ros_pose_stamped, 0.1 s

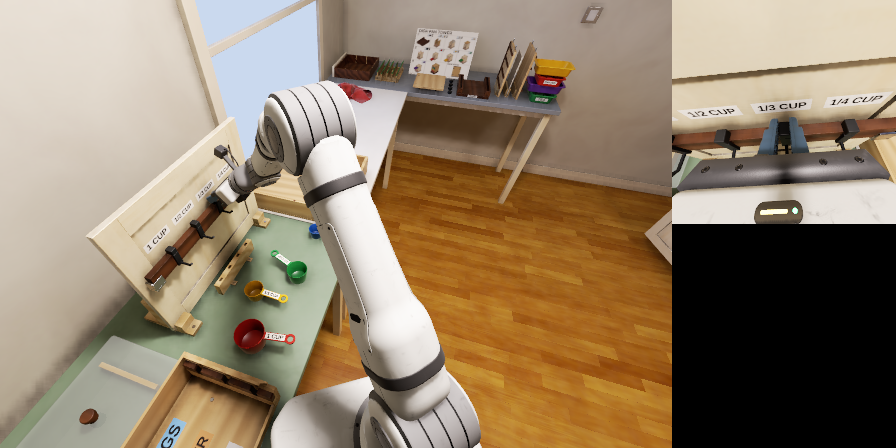R 709 312 282, 42 69 -59, 85 -53 -1, 15. Base. Camera 2 131 838, 67 -17 -72, -24 -97 0
pose: {position: {x: 0.7088, y: 0.3116, z: 0.2824}, orientation: {x: -0.780, y: -0.432, z: -0.395, w: 0.223}}
gripper: {position: 0.0147}
base: {forward: 0.0000, left: 0.0000, turn_left: 0.000}

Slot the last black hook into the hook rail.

pose: {position: {x: 0.7088, y: 0.3106, z: 0.2770}, orientation: {x: -0.780, y: -0.432, z: -0.395, w: 0.223}}
gripper: {position: 0.0000}
base: {forward: 0.0001, left: 0.0000, turn_left: 0.000}
